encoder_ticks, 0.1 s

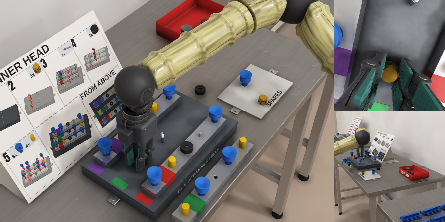R joints 117 36 74 103 -68 -86 -12, 711 -83 917, 0 0 -100, -97 26 0, 20. Torso joints 429. Base. Camera 343 642 1871, 27 -66 -70, -93 -38 0
3384,2456,2887,3225,1269,1074,1916,20,429,0,0,2048

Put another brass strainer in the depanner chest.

3381,2456,2883,3228,1266,1080,1918,10,429,0,0,2048
